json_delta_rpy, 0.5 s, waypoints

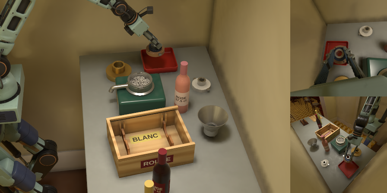R 663 212 153, 56 19 -80, 31 -95 0, 35. Base. Camera 407 -1457 1373, 9 73 -67, 99 -12 1

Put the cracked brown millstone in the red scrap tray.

{"arm": {"position": {"x": 18.3, "y": 40.6, "z": -50.5}, "rotation": {"roll": 0.0, "pitch": -0.6, "yaw": 2.7}, "grip": 0.19}}
